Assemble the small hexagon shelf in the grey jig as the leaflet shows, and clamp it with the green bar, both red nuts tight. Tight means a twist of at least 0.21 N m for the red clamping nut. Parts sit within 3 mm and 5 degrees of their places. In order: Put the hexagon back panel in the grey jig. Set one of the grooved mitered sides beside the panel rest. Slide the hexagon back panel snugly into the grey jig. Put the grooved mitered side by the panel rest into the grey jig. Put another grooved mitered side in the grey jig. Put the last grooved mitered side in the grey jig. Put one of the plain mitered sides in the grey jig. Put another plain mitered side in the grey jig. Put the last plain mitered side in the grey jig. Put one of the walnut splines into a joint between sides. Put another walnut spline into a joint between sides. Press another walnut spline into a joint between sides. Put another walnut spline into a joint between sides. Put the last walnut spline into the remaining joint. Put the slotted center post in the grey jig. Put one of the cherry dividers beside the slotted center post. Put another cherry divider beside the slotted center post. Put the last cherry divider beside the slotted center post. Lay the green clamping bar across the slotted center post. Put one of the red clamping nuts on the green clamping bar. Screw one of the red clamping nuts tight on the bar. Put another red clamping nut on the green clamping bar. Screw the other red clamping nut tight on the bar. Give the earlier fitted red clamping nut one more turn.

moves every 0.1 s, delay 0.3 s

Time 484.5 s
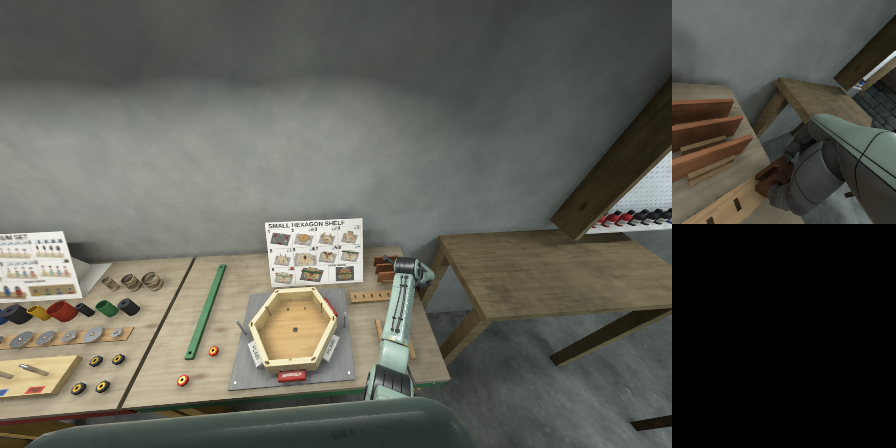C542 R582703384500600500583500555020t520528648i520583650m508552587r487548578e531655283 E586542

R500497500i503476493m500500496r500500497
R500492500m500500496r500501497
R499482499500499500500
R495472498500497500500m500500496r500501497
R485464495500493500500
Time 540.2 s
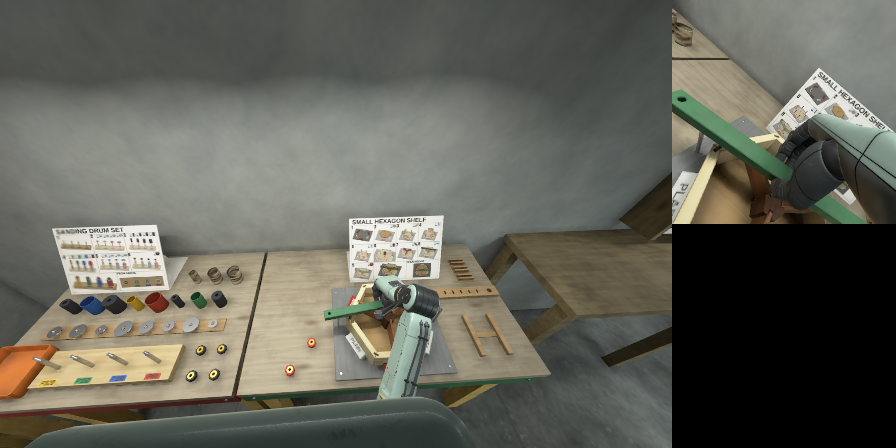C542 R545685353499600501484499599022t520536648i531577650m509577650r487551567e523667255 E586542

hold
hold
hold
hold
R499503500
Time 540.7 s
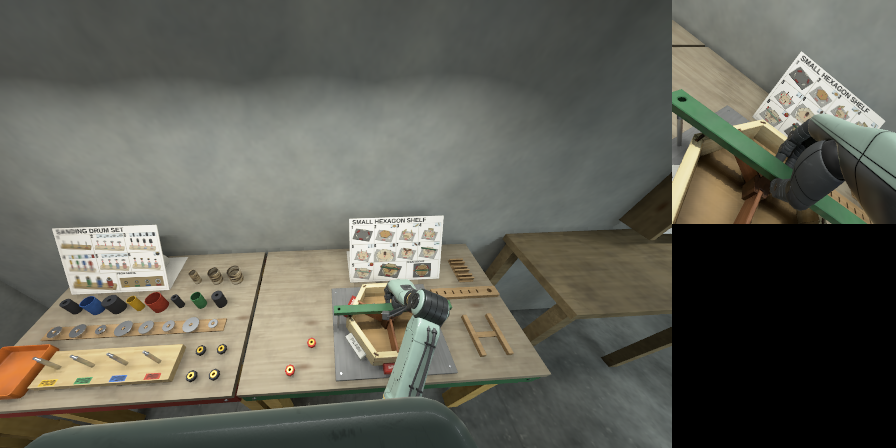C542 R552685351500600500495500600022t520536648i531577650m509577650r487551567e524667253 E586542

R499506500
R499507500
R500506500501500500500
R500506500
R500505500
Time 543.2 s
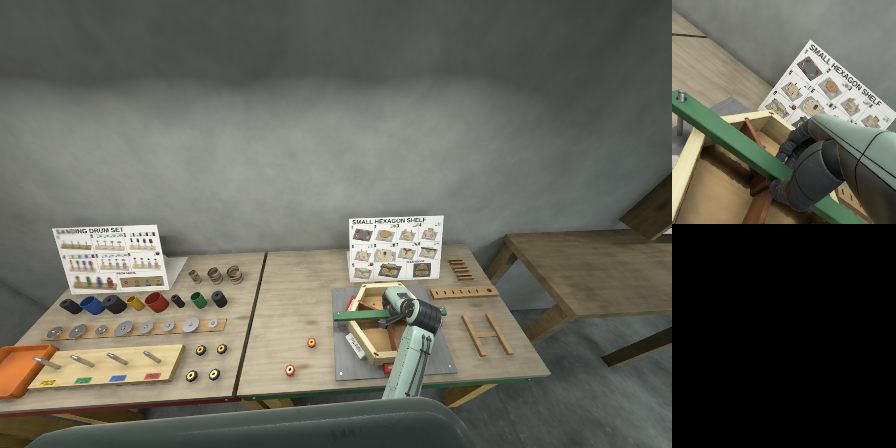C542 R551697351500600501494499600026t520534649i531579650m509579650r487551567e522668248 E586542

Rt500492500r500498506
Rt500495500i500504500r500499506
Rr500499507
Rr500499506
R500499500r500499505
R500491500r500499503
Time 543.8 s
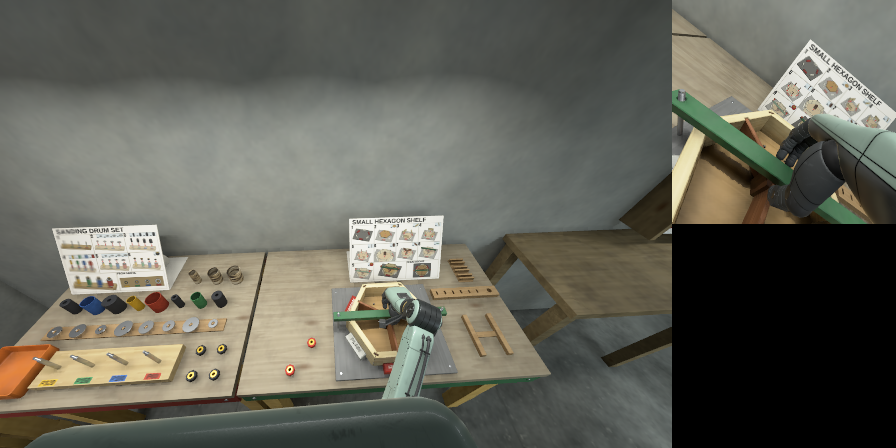C542 R551697351500600501494499600040t519526648i531586650m509586650r487550573e522668248 E586542

R500483500
R500481500
R500484500
R500490500
hold
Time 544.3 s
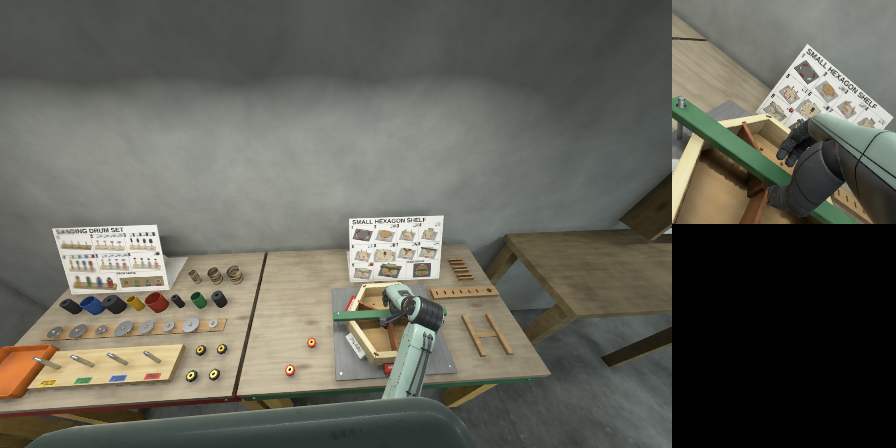C542 R551692351500600501494499600040t520526648i531586650m509586650r487548579e522668249 E586542

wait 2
Rt500499501i500502501m499499499
Rt500491502i498512503m498489493
Rt499477502i495523502m498471472
Rt500467499i493529499m499471455
Rt500470497i493526496m501481455
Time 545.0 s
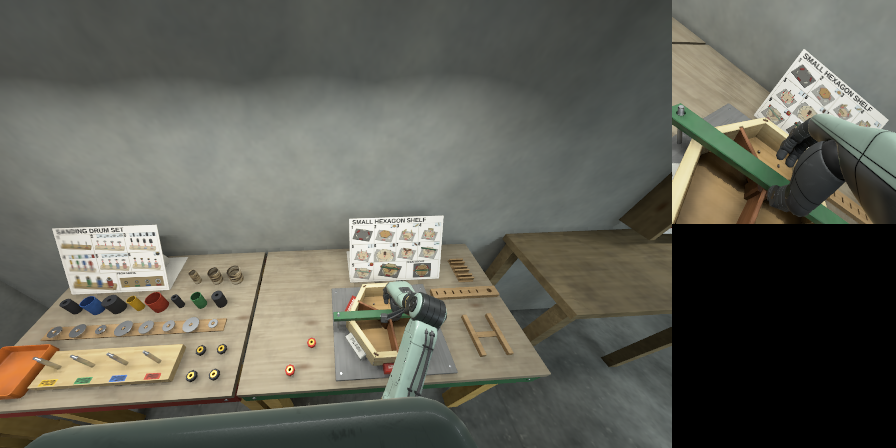C542 R551689351500600501494499600043t519524649i531590651m508583648r487548579e523668251 E586542

Ri493517496m501494472
Rm501497488
Rm500499493
Rm500500495
R498500499t500507501i500497501
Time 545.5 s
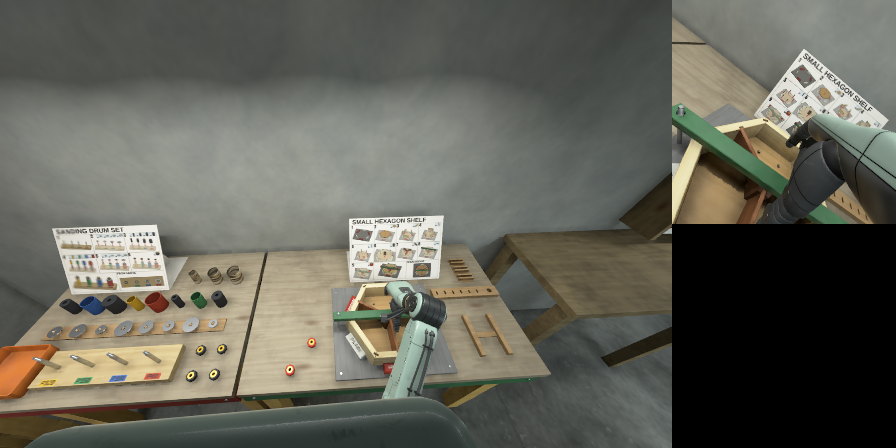C542 R551689351500600501494499600082t519488648i520625648m508553595r487548579e523668251 E586542

R495500499500499500500t500511501i500493502
R487499497500497500500t500512501i500490502
R475498494500496500500t500510500i500490501
R463497491500495500500t500510500i500490500
R454495489500493500500t500511500i500490500
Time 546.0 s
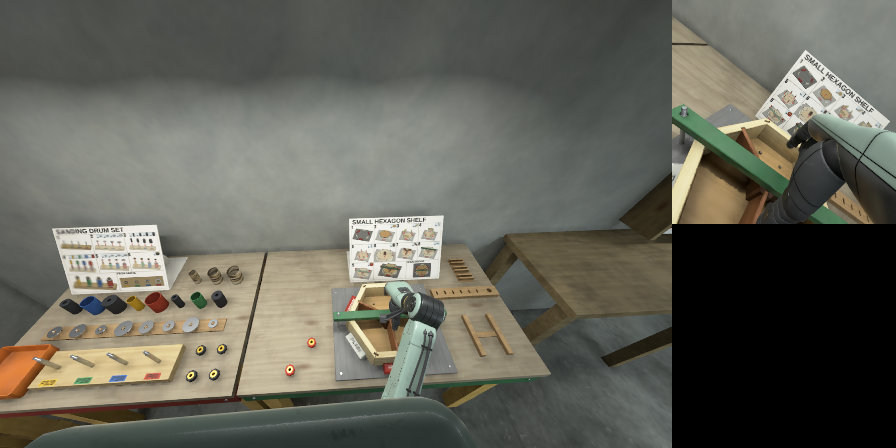C542 R548688351500600501492499600069t519498649i520618650m508553590r487548579e522668250 E586542

R451494488499493500500t500511500i500490500
R450494488499492500500t500511500i500490500
R450495488500492501500t500510500i500491500
R450496488500492501500t500509500i500490500
R450500488500492501500t500502500i500491500
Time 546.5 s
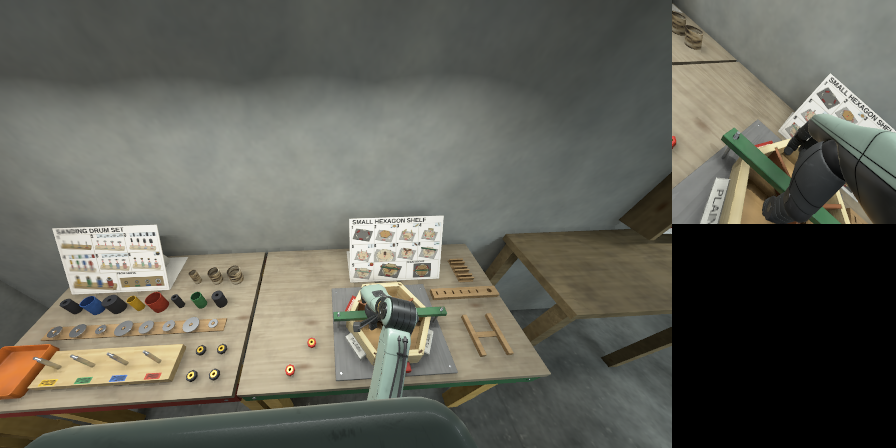C542 R527686346501600500482500598047t519512649i520604650m508553590r487548579e517669244 E586542

R449506488500492501500t500502500i500496500
R450515488500493501500i500496499m500500499
R451527488499493501500t501510498i501489498m500500497r500501498
R456536490500493502500t500501500i499499500m501500500r500500501
R465541492500494502500i499502500m500500501r500500501
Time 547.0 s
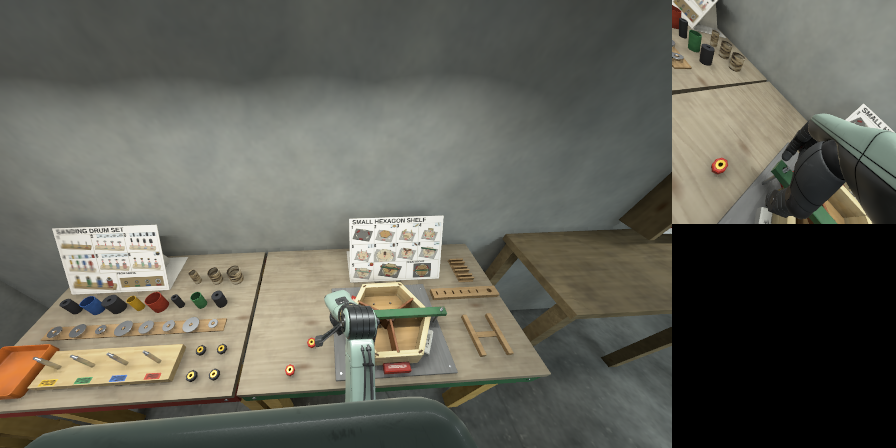C542 R496688338501600500466500594032t519521649i520592650m508552590r487548579e514670235 E586542

R477540494500496501500t500497501i499502501
R489536497t500503500i500495500m500500499r500500499
R496527499t500502500i500499500m500501500r499500500
R499516500i500499500m500500501r499500500
R501507500i500501500m500500501r500500501
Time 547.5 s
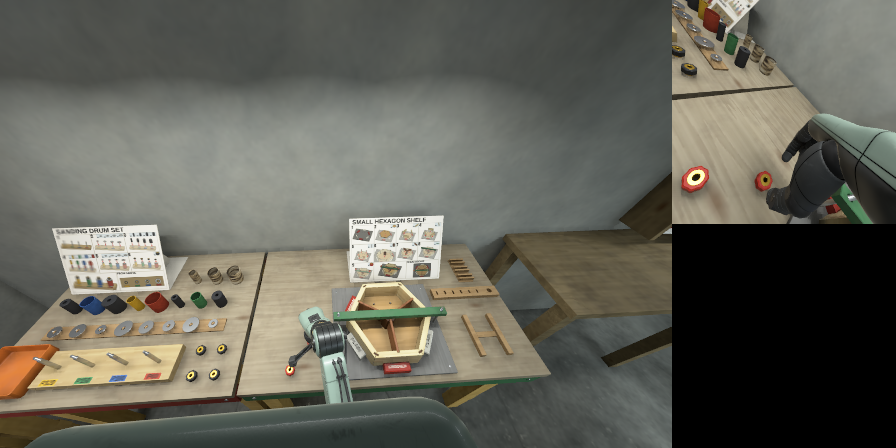C542 R479708334501600499458501591028t519523649i520588650m508552589r487548580e515669228 E586542

R501502500
hold
hold
R501508500
R501515500500501500500t500502500i500498500
R501517500t500506500i500494500
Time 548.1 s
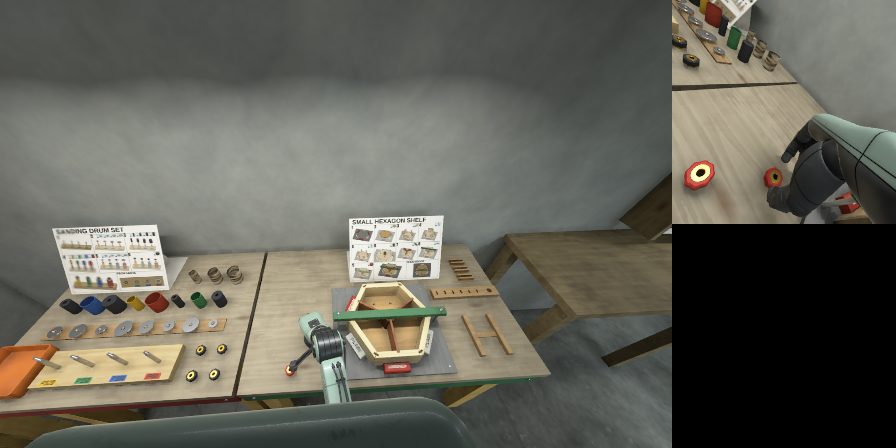C542 R479713334500600500458500591026t519525649i520588650m508552590r487548580e516669226 E586542

R500514500t500509500i501491500
R500508500t500511500i501489500
Rt500503499i500496499r500500499
Rt501507498i501492498m500500497r500500497
Rt501512496i502487496m500499496r500500496
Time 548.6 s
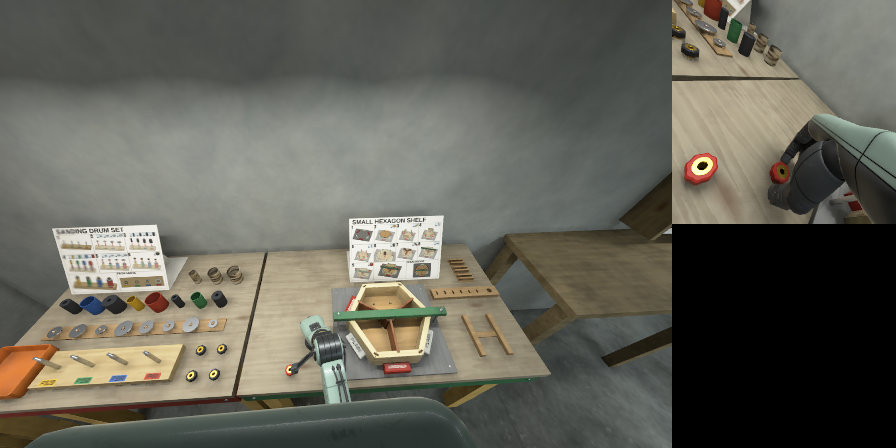C542 R479720334500600500459500591016t520531649i520581650m508552590r487548580e516669225 E586542

Rt501515496i502486496
Rm500500496r500500496
Rm500500496
R500498500m500500496r500500497
R500494500m500500496r500501497
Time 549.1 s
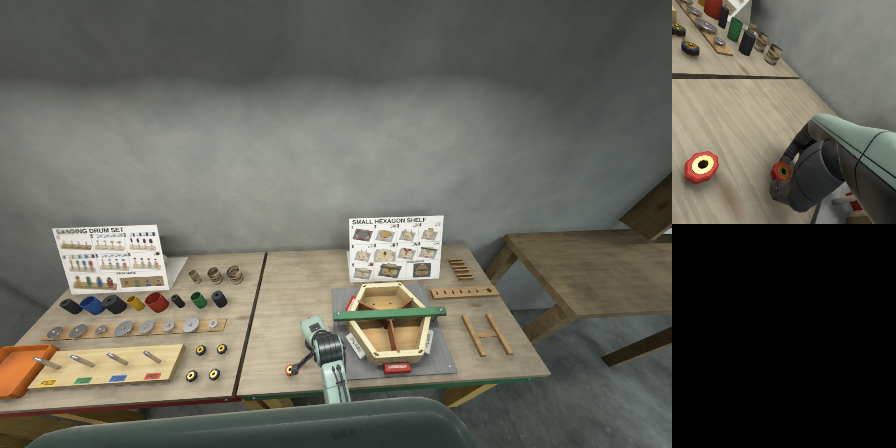C542 R479720334500600500459500591011t520534648i521578650m508552586r487548577e516669225 E586542

R500484500
R500475501m500500496r500501497
R502467502
R507462504m500501497r500501497
R516460509
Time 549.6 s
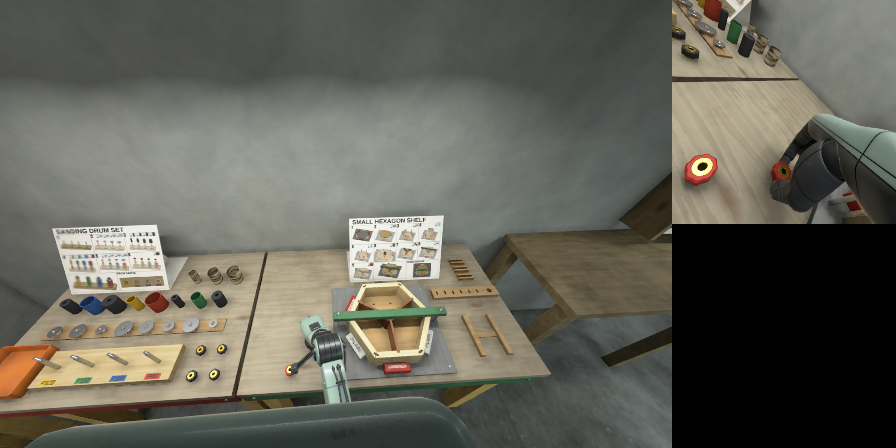C542 R479717334500600500459500591011t519534648i521578650m508552580r487549572e516669225 E586542

R526460515500499500500
R534461520m500501499r500502499
R539463523499499500500
R537471522
R531481518
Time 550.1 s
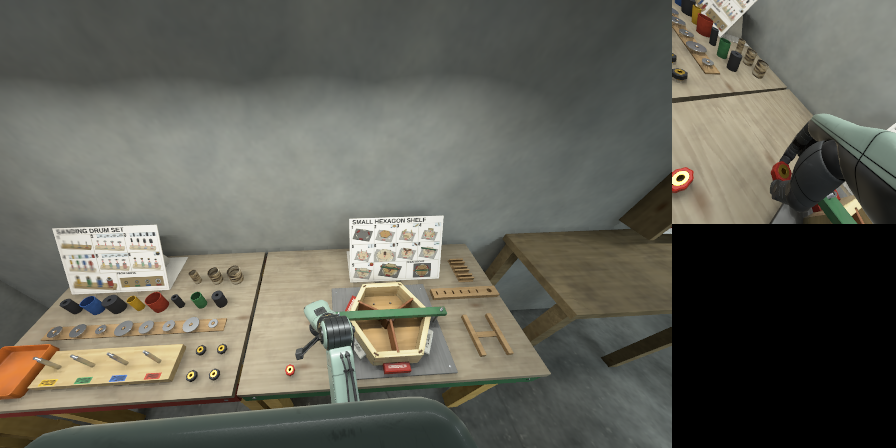C542 R486696338500600501458499591012t519535648i521578650m508553577r487550568e514670233 E586542

R520494511
R510503505
R504505502
R501503501
R500502500
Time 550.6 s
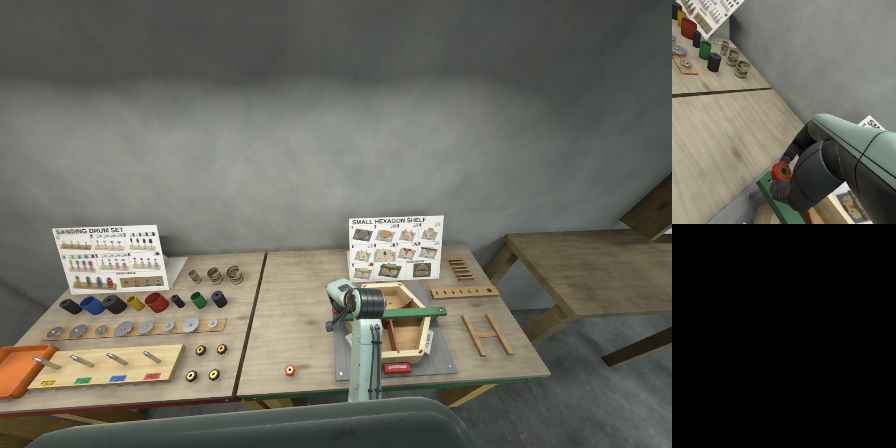C542 R503683348499600500457500590012t519535648i521578650m508554576r487552568e515668248 E586542

hold
hold
hold
R499505500500500499500
R499509501500501499500
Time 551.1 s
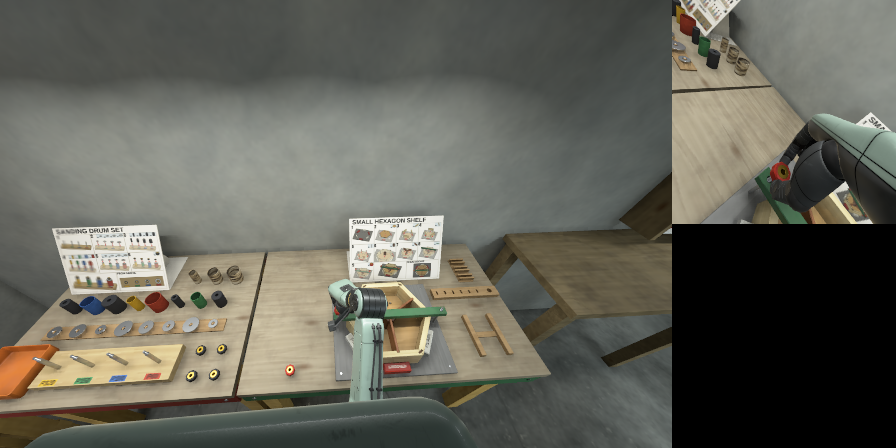C542 R504685349500600500457500590012t519534648i521578650m508554576r487552568e515668248 E586542

R500510500
R500508500
R500508500
R500507500
R500504500
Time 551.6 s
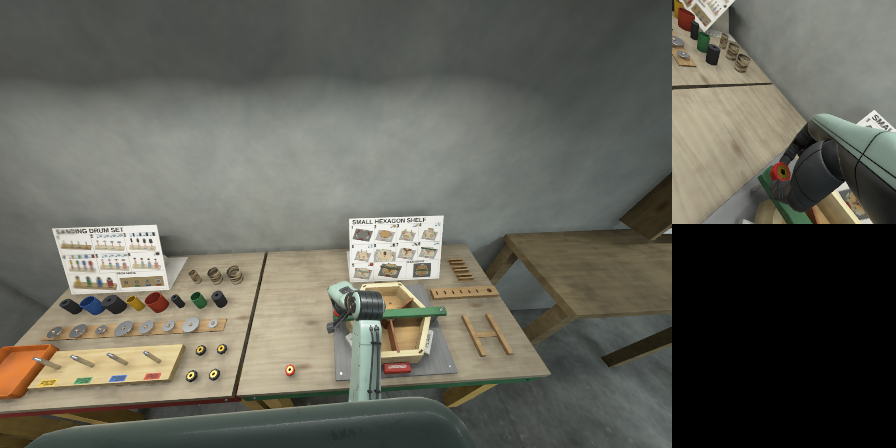C542 R504689349501600500458500591012t519534648i521578650m508554576r487552568e515669246 E586542

R500502499
hold
R500502500500500500500
hold
R500502499500502500500
R500502500500514500500
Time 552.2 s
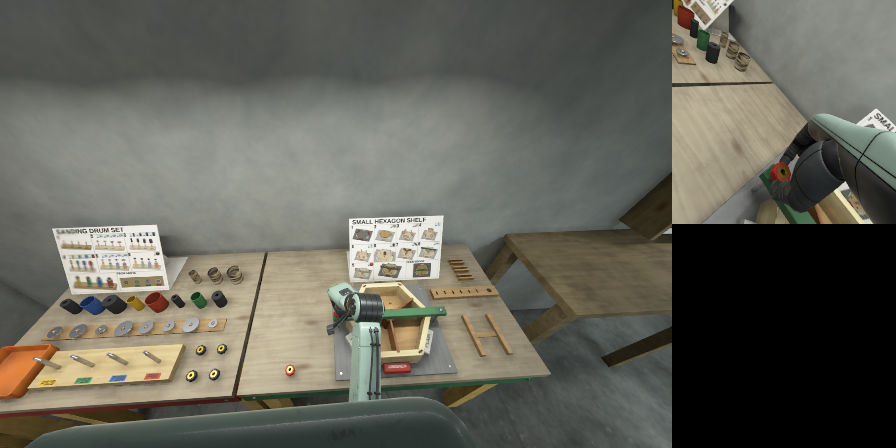C542 R504691349500600500458500591012t519534648i521577649m508554576r487552568e515669245 E586542

R500502500500527500500
R500502499500532500500
R500502500500532500500t503514497
R500502500500533500500
R500502500500534500500
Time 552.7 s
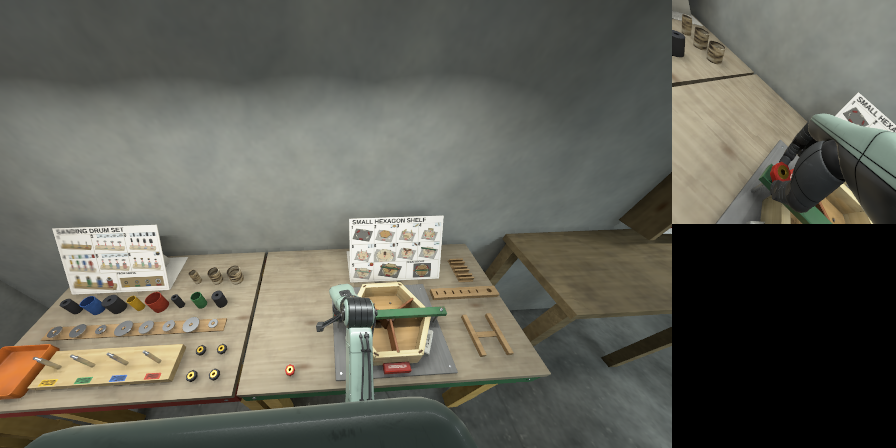C542 R504691349500600501484500599012t519534648i521577649m508554576r487552568e514669242 E586542

R500502500500534500500
R500502500500534499500
R499502500499533499500
R500502500499530500500t502510498i501491498
R500502500500518500500t501503499i501497499
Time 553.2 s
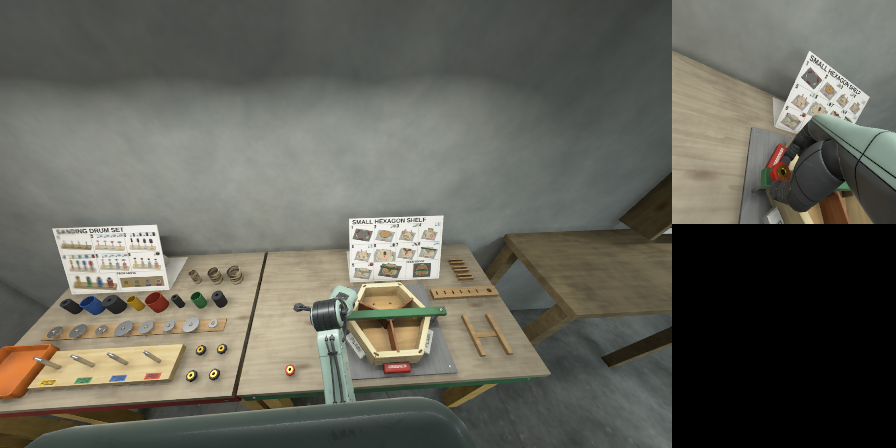C542 R504691349500600501552499586012t519534648i521577649m508554576r487552568e511669244 E586542

Rt500499500i500501500
hold
Rt501499500i500501500
Ri500501500
Rt500497500i499503500
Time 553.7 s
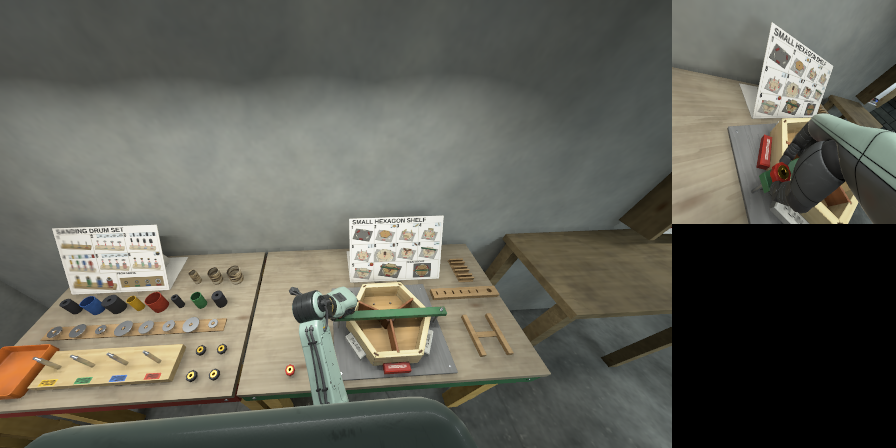C542 R504691349500600501573499568015t519532648i521579649m508554576r487552568e509668249 E586542

Rt500493500i499506500m500499504r500498504
Rt500494500i499506500m500499507r500499506
Rm500501508r500499506
R500499498m500500507r500499506
R498498488500498500500m500500503r500498505
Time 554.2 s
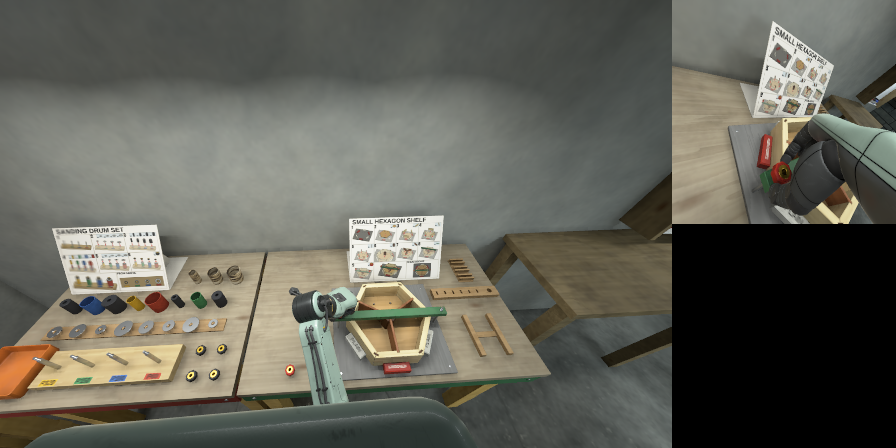C542 R504691349500600501573499568021t519528648i520583649m508553578r487551570e509668249 E586542

R496498478500496500500m499500503r500498505
R495499477500495500500m499500503
R494500480499495500500i500496500m500499504
R489500485499495500500i501493500m500500502
R485500491500495500500i501493500m500500501
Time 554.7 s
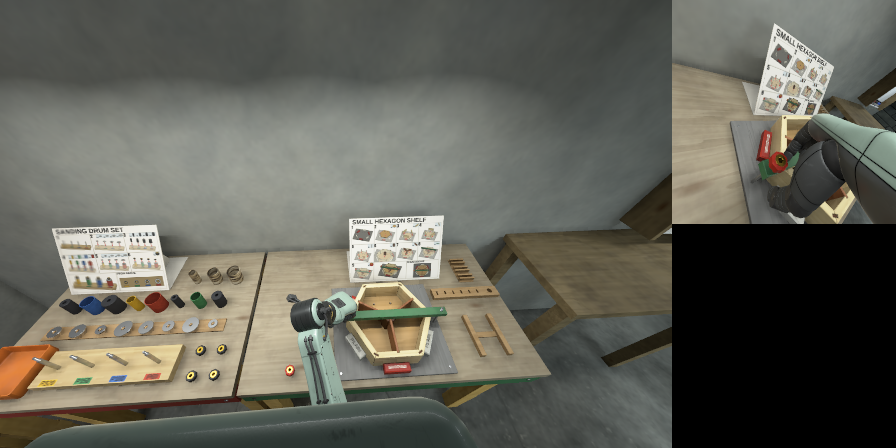C542 R503690342501600501570499571028t519525648i519592650m508553587r487549579e510669242 E586542

R483500498500494501500i501492500m500500501
R482501505500494501500i501493500m500500501
R487501511499494500500
R493501515499494500500i500501500
R499500516500495501500i499503500
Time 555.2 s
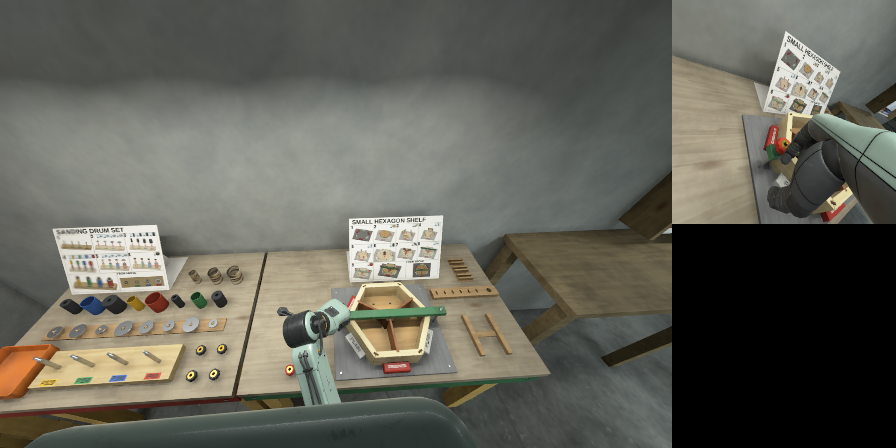C542 R496690338500600501563499578023t519525648i520583650m508552589r487548579e511669240 E586542

R505500515500495500500i499506500
R511500512500495500500i499506500
R516500509501495500500
R520500504501496500500i498508500
R522500497500496500500i497509501
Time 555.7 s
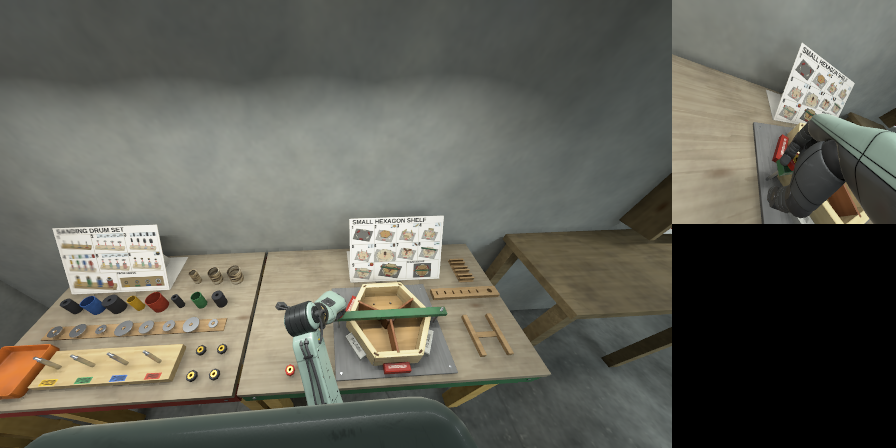C542 R495691345501600500555500583022t519525648i521581649m508552590r487548579e510669244 E586542

R520501489500496500500i497505500
R514500484500496500500i498500500
R506500482500496500500i499497500
R500500482500496500500i499496500
R494500484500495500500i500494500
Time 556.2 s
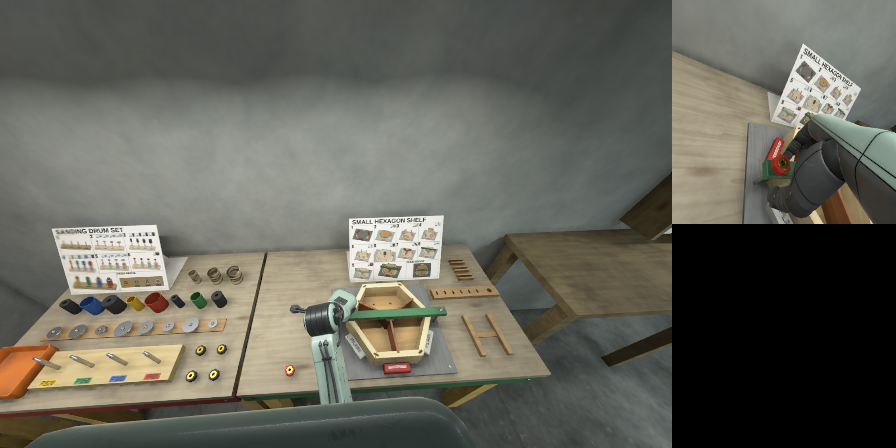C542 R504691344500600500547500588028t519525648i519592650m508552590r487548579e512669240 E586542

R489500487500495500500i500493499
R485501492500495500500i501491499
R481501499500494500500i501490499
R482501507500494500500
R487501513499494500500
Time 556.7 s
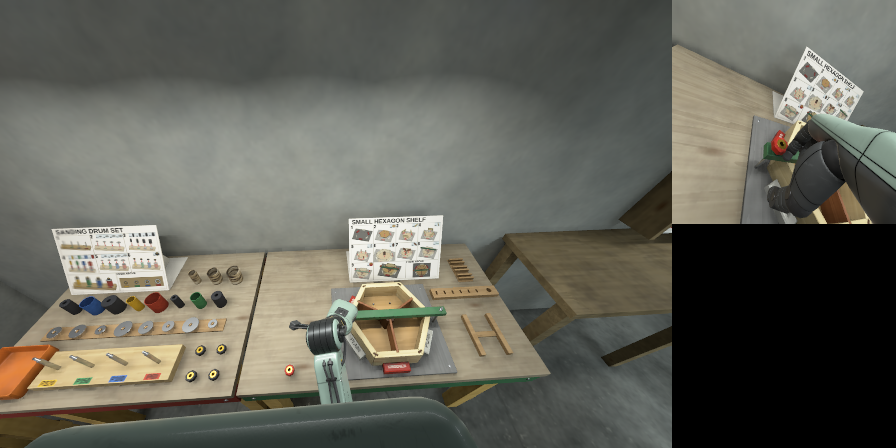C542 R502691336500600500540500592027t519525648i519591650m508552590r487548579e514670231 E586542

R495500516499494500500i499501500
R501500516500495501500i499503500
R507500515500495501500i499504500
R513500513500495500500i499506501
R517500509500496500500i498508501
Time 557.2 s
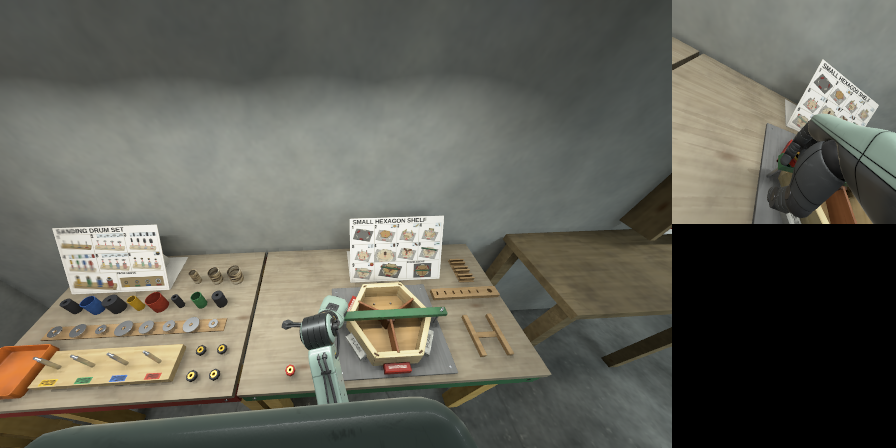C542 R497691340501600500530500596023t519525648i520581649m508552590r487548579e514670234 E586542

R520500505500497500500i497510502
R518501501500499499500i496509501
hold
hold
Ri499497499
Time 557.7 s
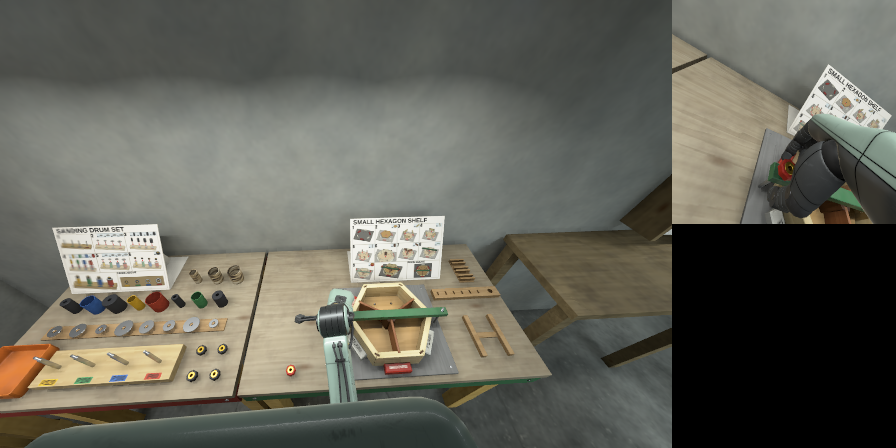C542 R503691346500600500520500598027t519525648i519591651m508552590r487548579e513669238 E586542

R500500499500500500500i499495499
R507500495500497500500i500494499
R513499490500494500500i500493499
R512499485500493500500i500492499
R507500483500493500500
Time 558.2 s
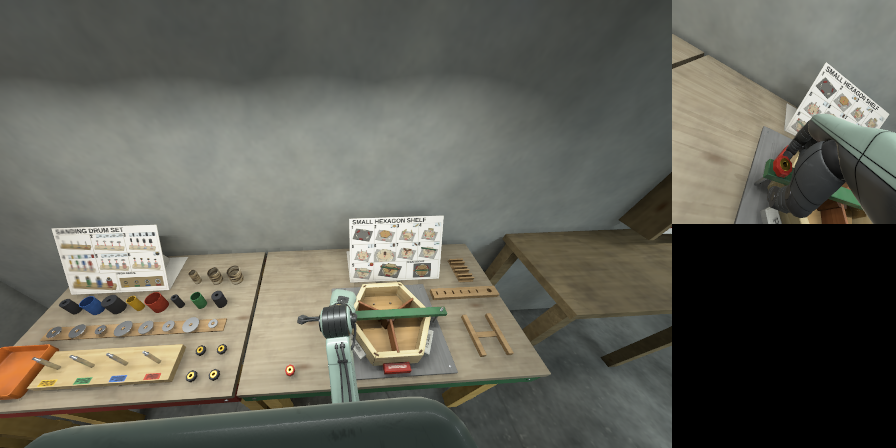C542 R504691345500600500520500598028t519525648i519592650m508552590r487548579e514669237 E586542

R500501482500493500500i500491499
R494501483500493500500i500491499
R489500487500493500500i500490499
R485501493499492500500
R484501500499492500500i499498500
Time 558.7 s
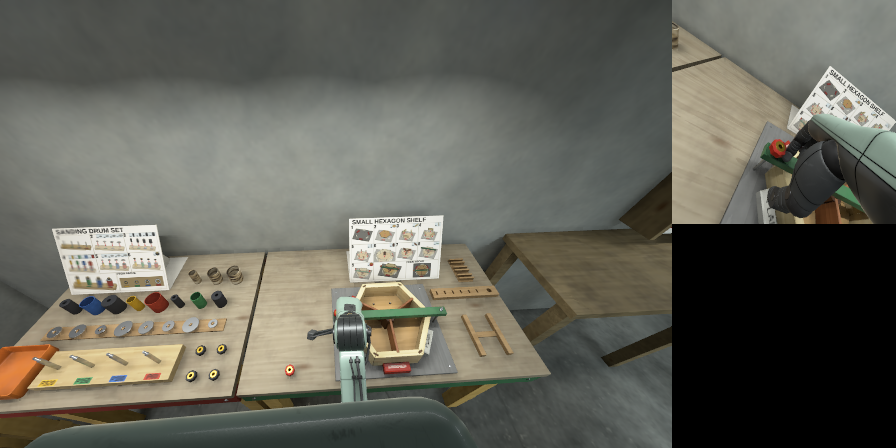C542 R507691337500600501507499600025t519525648i519587650m508552590r487548579e514669228 E586542

R487501506500493500500i499503501
R491500511500493500500i499505501
R495500514500493500500i499506501
R501500517500493501500i499507500
R506500518500494501500i499508500
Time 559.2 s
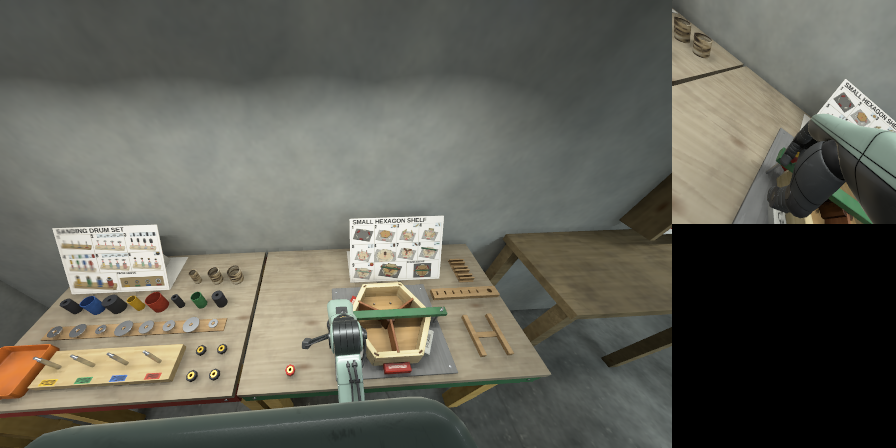C542 R501691337501600500493500600022t519525648i520581650m508552590r487548579e514669230 E586542

R513500516500494500500i498508500
R519500512500494500500i497510501
R522500505500494500500
R521500498500494500500
R517500491500494500500i499497500
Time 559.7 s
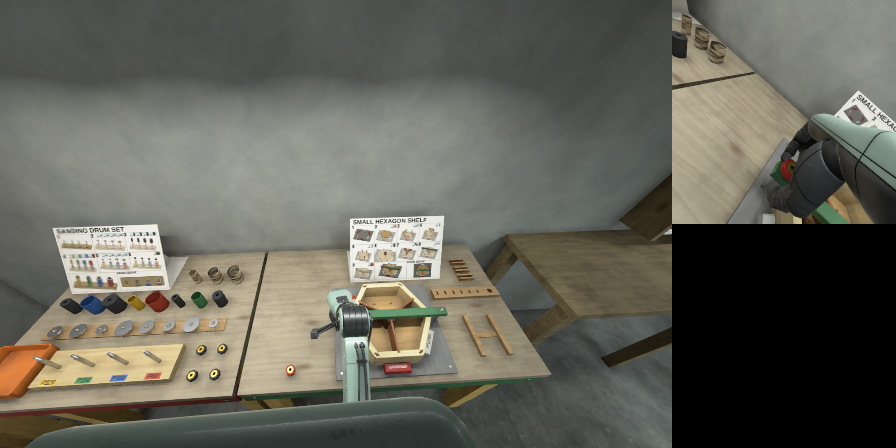C542 R503691345500600500480500598027t519525648i520590650m508552590r487548579e515669237 E586542

R512500487500494499500i500496500
R507500485500494499500i500493500
R501500484500493500500i500492500
R495501484499493500500i501490499
R489501486499493500500i501491499
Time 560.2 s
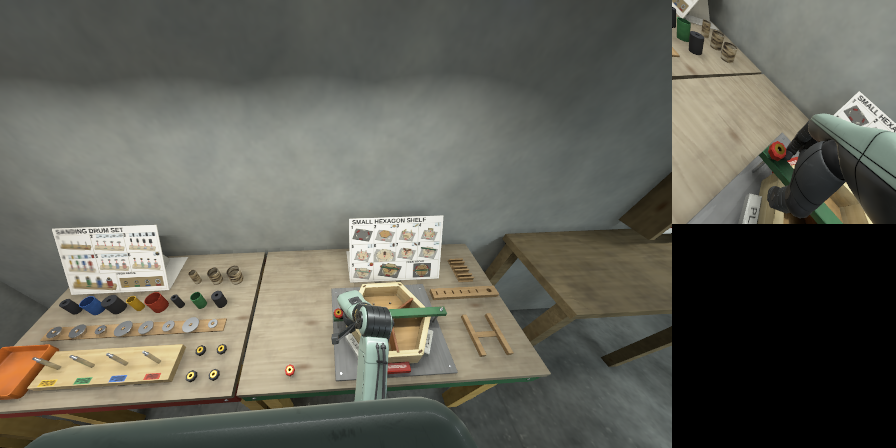C542 R512691341501600501468500595029t519525648i518594650m508552590r487548579e514669236 E586542

R484500493499492500500
R484501501499492500500
R487501507500493500500i499502500
R490500512500493500500i499505500
R494499516500493500500i499506501
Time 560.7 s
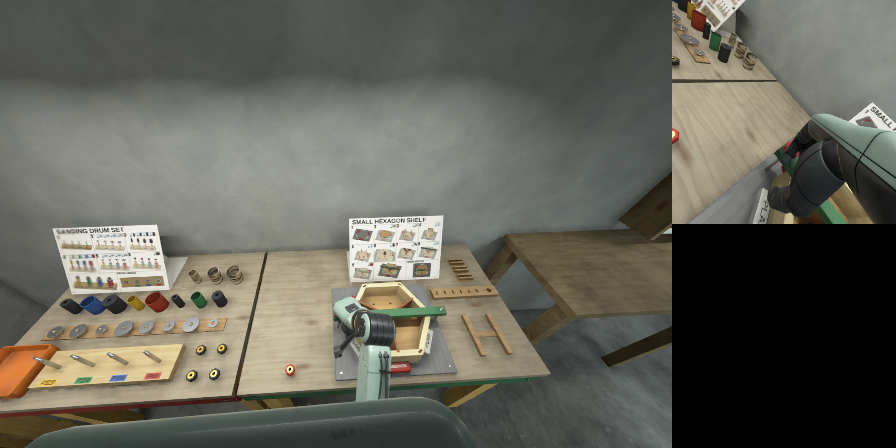C542 R507691336501600500455500589023t519525648i520582649m508552590r487548579e514670234 E586542

R499500519500494500500i499508501
R505500519500494501500i498508501
R513500518500494500500i497509501
R519500514500494500500i497505500
R521500507500495500500
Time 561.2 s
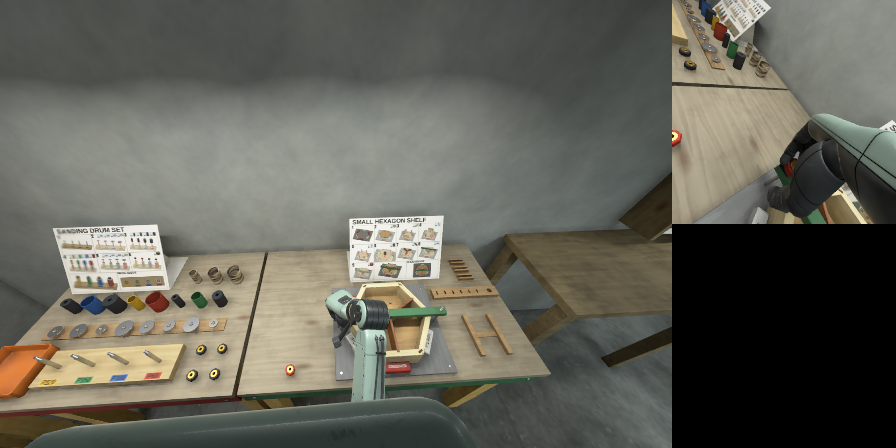C542 R504691344500600500443500582025t519525648i521586650m508552590r487548579e516669244 E586542

R519500499500494500500i499497500
R516500493500494500500i500495500
R513500489500494500500i500493499
R509500486500493500500i501490499
R502500483499493500500i501489499
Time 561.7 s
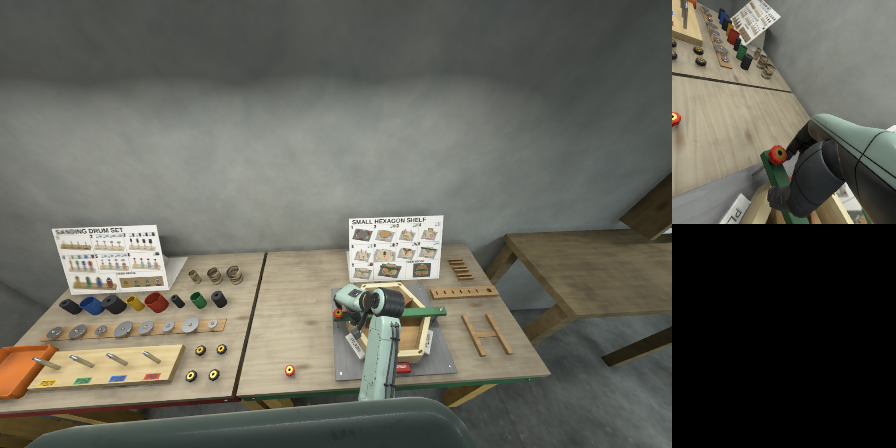C542 R512691346500600500434500575029t519525648i518595651m508552590r487548579e518668250 E586542

R495501482499492500500i501490499
R488501486500492499500
R485501493500493499500
R485500501499493500500i499503500
R486501507499493500500i499505501
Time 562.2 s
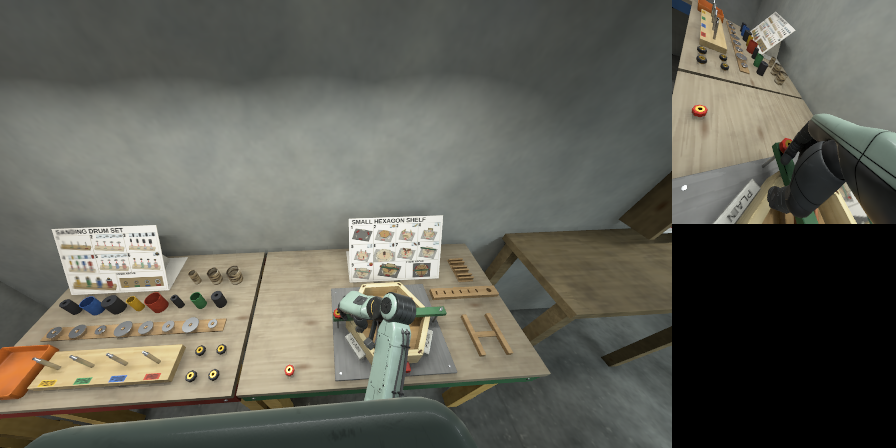C542 R514691340500600500425500567023t519525648i520583649m508552590r487548579e518668248 E586542

R488500512500493500500i499506501
R492500516500493500500
R497499520500494500500i498507501
R502499521500495500500i497509501
R505500516
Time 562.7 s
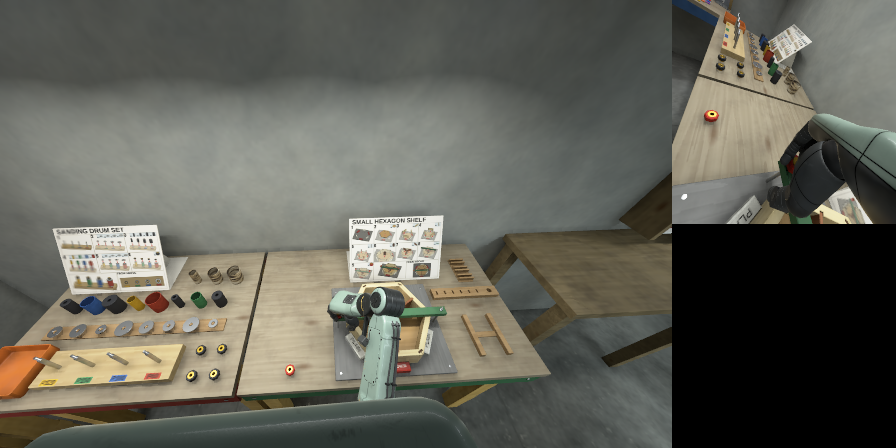C542 R507692341501600500417501556023t519525648i521582649m508552590r487548579e518668251 E586542

hold
Ri499498500
hold
Ri500495499
Ri500494499
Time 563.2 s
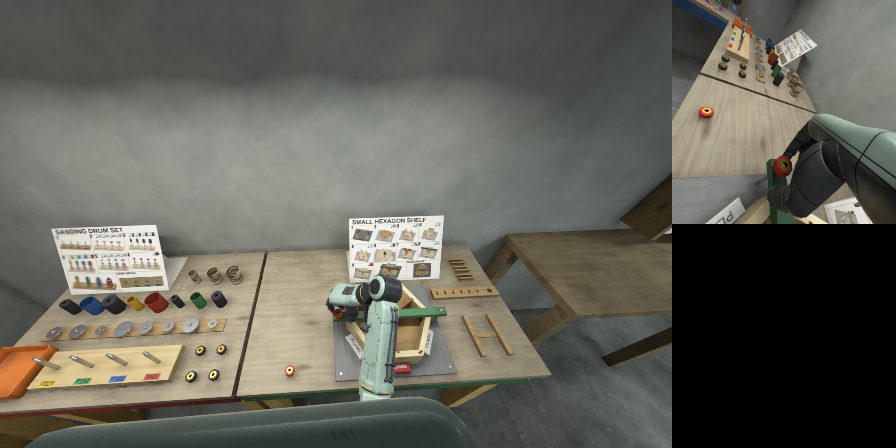C542 R507692347501600499413501550028t519525648i519592651m508552590r487548579e519666258 E586542

R505500503500499501500i500493499
R511500506500498500500i500493499
R516499506500498500500i500492499
R519499502500498500500i501490499
R518500495i501489499
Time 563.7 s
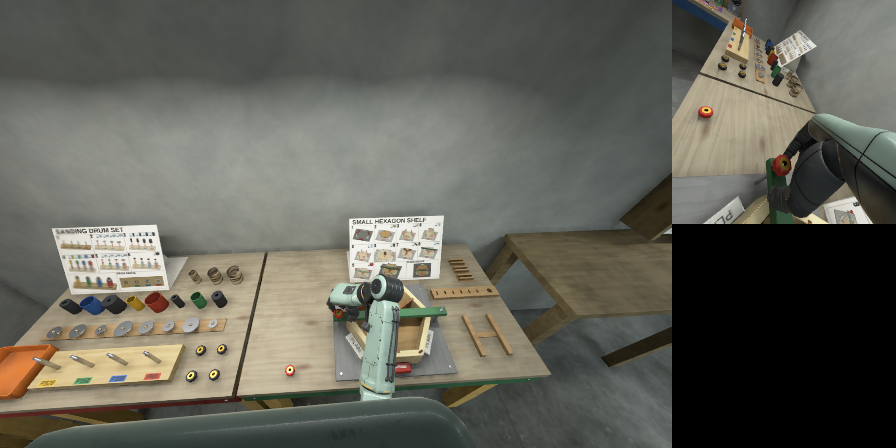C542 R508692348500600500413500550028t519525648i519592650m508552590r487548579e520666259 E586542

R515500489500498500500i501489499
R510500483i501490499
R503500481500497500500
R495501483
R490500488499498499500i499503500
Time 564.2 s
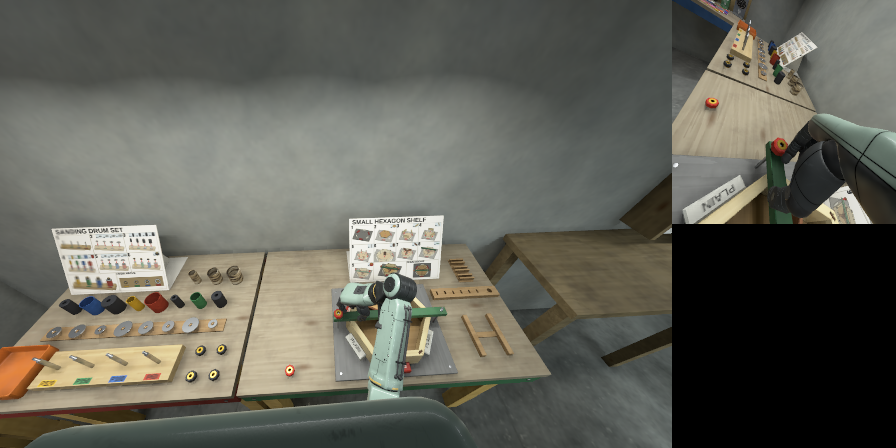C542 R516691347500600500412500547024t519525648i520584650m508552590r487548579e522665261 E586542

R486500492499498499500i499505500
R484500498500498500500i499506501
R484501504500498501500i499506501
R485501511500498500500i499508501
R490500517500498500500i498508501
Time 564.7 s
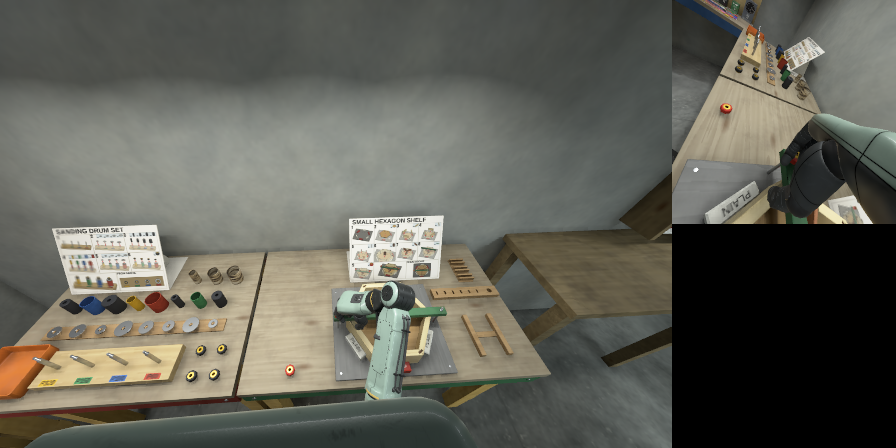C542 R511691340501600500410501543022t519525648i520580649m508552590r487548579e520667255 E586542

R496500521i498509501
R504500522501499500500i497509501
R512500519
R517500511500499500500i498499499
R518499504500498500500i499496499
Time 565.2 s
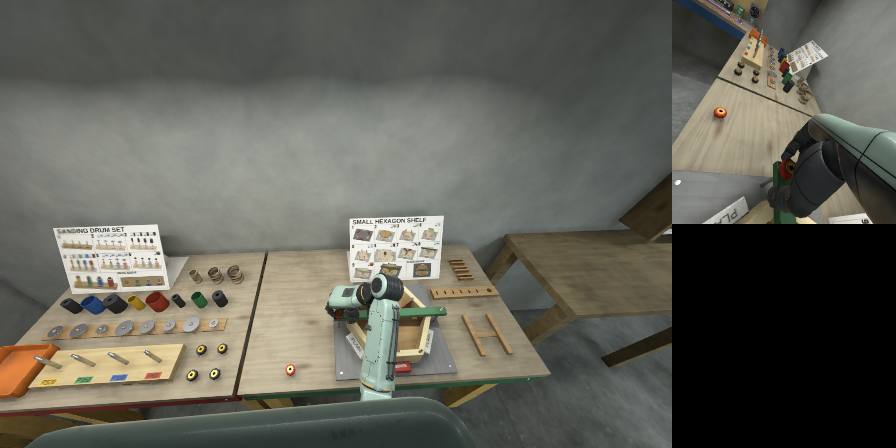C542 R508692348501600500408501539028t519525648i519592651m508552590r487548579e521665262 E586542

R519499498i500495499
R521499494501499500500i500491499
R517500487500498500500i500490499
R509500480500497500500i500491500
R498500478i500497500
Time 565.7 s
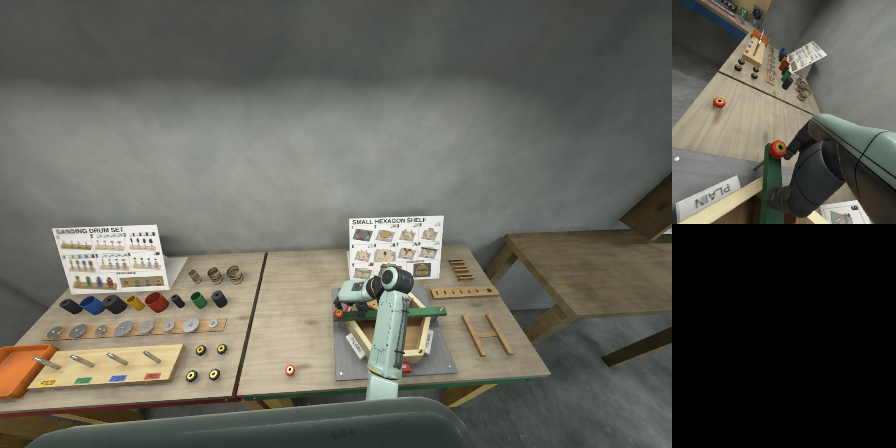C542 R516692350500600500407500537029t519525648i518594650m508552590r487548579e523664266 E586542

R488500480500498499500i500500501
R482500487499498499500i500501500
R478500495499498500500i500501500
R478500504
R480500511500498501500
